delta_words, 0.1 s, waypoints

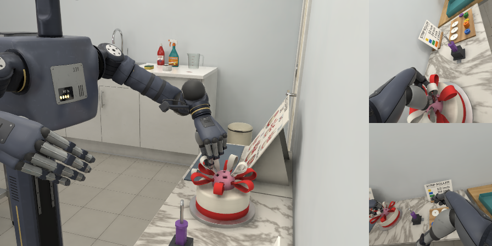R -205 225 545, 44 64 63, 82 0 -57, 96, tips 15 -12 123, 21 106 124, 4 106 125, -13 107 122, -28 104 102. L 80 387 887, 13 99 -1, -34 6 94, 0, tips 15 -36 124, 16 -58 125, 6 -44 69, -10 -41 61, -21 -39 56. Base. Camera 545, 1 29 96, 100 -2 0

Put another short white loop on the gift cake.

R up 1 away 1 tipleft 1t500500500i500500500m500500500r500500500 L right 7 down 8 away 3 tipaway 0t500495499i501504499m500500500r500500501l500500501 B500500500
